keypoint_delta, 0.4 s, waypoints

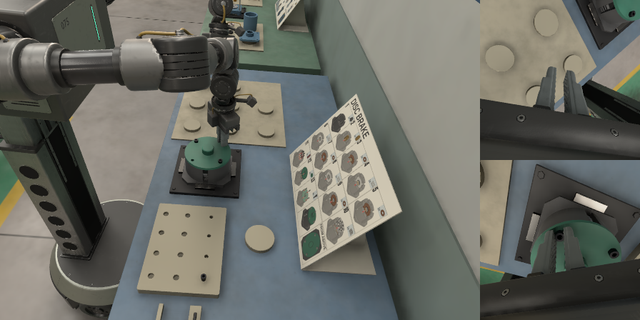R -11 675 773, 0 100 0, 52 0 -85, 12. L -42 583 1026, -2 90 -44, -74 -30 -60, 12. Base. Camera 769, 4 70 71, 100 -6 0

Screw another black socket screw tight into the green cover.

R500500500526500491475500510 L500500500 B500500500
